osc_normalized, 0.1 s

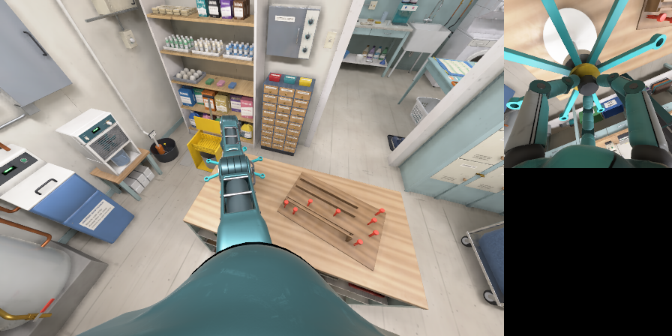R 647 129 1058, -26 -11 -96, -87 -40 28, 31, tips 0 -24 152, 21 12 152, -21 12 152. Base. Head 3 52. Camera 105 5 1713, 62 4 -79, 6 -100 0

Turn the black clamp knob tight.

[-0.001, 0.002, -0.001, 0.000, -0.001, 0.046, 0.56, 0.000, -0.006, 0.001, 0.000, 0.000, 0.000, 0.000, 0.000, 0.000, 0.000, 0.000, 0.000, 0.000, 0.000]
